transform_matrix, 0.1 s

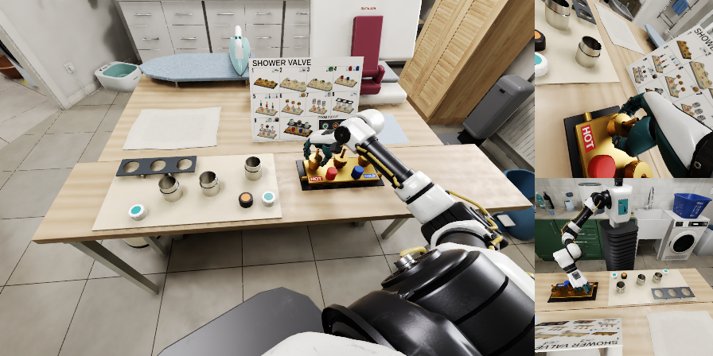R 471 -461 62, 0 0 -100, 95 32 0, 38, tips 15 21 124, 24 74 125, 6 74 125, -10 40 59, -21 39 54. Base. Camera 80 -43 630, 54 -32 -78, -48 -88 2
matrix: -0.319 0.948 0.001 0.471 0.948 0.319 -0.003 -0.461 -0.003 0.000 -1.000 0.062; gripper: 0.038; thumb: 0.015 0.021 0.124; index: 0.024 0.074 0.125; middle: 0.006 0.074 0.125; ring: -0.010 0.040 0.059; little: -0.021 0.039 0.054
base: 0.000 0.000 0.000

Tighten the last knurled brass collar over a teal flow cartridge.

matrix: 0.077 0.997 -0.001 0.472 0.997 -0.077 -0.002 -0.461 -0.002 -0.001 -1.000 0.062; gripper: 0.023; thumb: 0.016 0.037 0.120; index: 0.023 0.065 0.123; middle: 0.006 0.064 0.122; ring: -0.010 0.041 0.057; little: -0.020 0.040 0.052
base: 0.000 0.000 -0.001
